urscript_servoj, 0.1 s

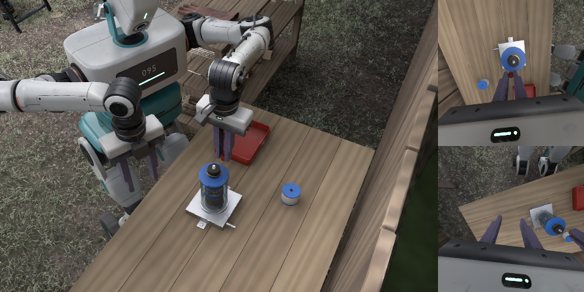R joints 143 37 -122 92 -50 94 49, 439 -221 1040, 0 0 -100, 9 100 0, 52. L joints 114 5 -88 64 110 -104 -6, 485 -3 1010, 0 0 -100, -93 -36 0, 14. Torso joints 242. Base. Camera 1009 -464 1819, -51 43 -74, 65 76 0
servoj([2.4926, 0.6510, -2.1295, 1.5973, -0.8789, 1.6461, 0.8553]) # right
rq_move(152) # right
servoj([1.9825, 0.0788, -1.5301, 1.1199, 1.9134, -1.8097, -0.1085]) # left
rq_move(227) # left
set_torso([0.242])
set_base([0.000, 0.000, 0.0000])

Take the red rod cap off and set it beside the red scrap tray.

servoj([2.4875, 0.5012, -2.1777, 1.5462, -0.7986, 1.5565, 1.2358]) # right
servoj([1.9294, 0.2251, -1.5456, 1.3032, 1.8812, -1.7615, -0.1045]) # left
rq_move(255) # left
